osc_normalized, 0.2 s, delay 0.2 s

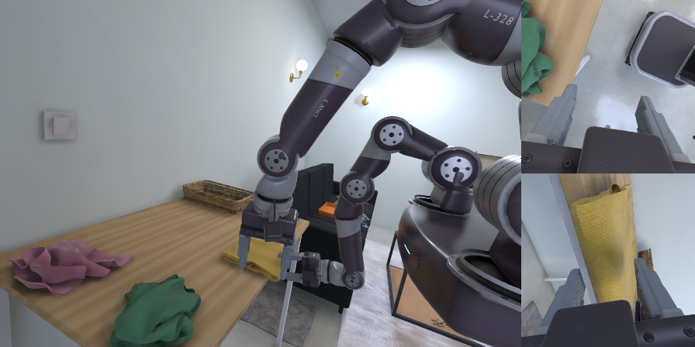R 434 -189 10, 98 0 -22, 22 0 98, 60. L 393 146 194, 3 -14 -99, -98 -22 0, 70. Base. Camera 253 571 463, 37 -91 -19, -91 -40 14

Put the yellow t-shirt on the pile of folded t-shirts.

[0.000, 0.000, 0.000, 0.000, 0.000, 0.000, -0.27, 0.000, 0.000, 0.000, 0.000, 0.000, 0.000, -0.50, 0.000, 0.000, 0.000]
